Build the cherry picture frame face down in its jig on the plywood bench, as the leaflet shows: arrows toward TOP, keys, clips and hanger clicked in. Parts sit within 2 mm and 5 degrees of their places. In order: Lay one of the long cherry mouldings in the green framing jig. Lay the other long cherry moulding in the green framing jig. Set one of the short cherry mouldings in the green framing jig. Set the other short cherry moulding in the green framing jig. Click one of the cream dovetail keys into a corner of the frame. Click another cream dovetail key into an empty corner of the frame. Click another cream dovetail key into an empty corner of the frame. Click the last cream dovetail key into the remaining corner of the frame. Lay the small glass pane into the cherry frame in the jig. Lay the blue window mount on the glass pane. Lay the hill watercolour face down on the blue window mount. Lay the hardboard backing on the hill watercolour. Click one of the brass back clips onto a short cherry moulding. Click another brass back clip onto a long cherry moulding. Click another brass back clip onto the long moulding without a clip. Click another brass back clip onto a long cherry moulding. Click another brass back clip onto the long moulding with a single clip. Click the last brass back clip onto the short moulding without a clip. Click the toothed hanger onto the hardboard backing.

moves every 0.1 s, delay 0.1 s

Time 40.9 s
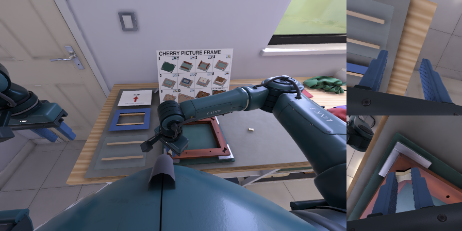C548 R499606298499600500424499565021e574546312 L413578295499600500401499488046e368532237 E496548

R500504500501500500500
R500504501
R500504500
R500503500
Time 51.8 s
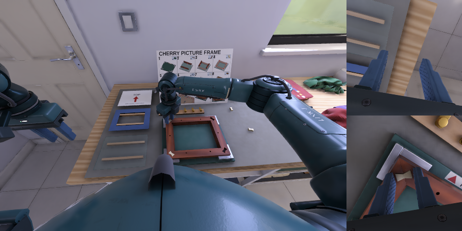C548 R496608341498600503565499576027e568547313 L413578295499600500401499488046e368532237 E496548

R500494500
hold
hold
R500500500500501500473
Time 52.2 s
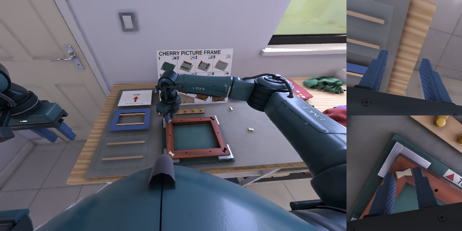C548 R496606341498600503565499576027e568546313 L413578295499600500401499488046e368532237 E496548

hold
hold
hold
hold
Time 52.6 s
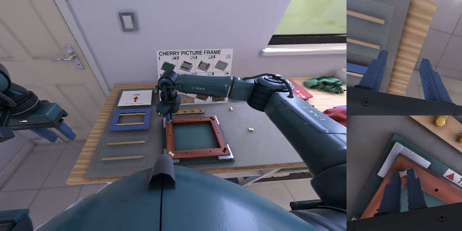C548 R496606341498600503566499575005e568546313 L413578295499600500401499488046e368532237 E496548

hold
hold
R499501500
R500502500
R500505500
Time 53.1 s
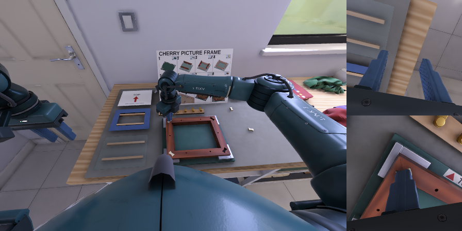C548 R496606341498600503566499575000e568546313 L413578295499600500401499488046e368532237 E496548

R500509500
R500511500
R500511500
R500511500
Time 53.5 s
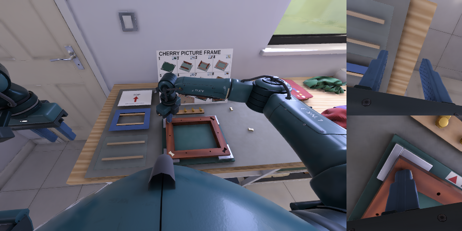C548 R495608341498600503566499575000e567547313 L413578295499600500401499488046e368532237 E496548

hold
hold
R505495502500498499534
R513482504500497499500
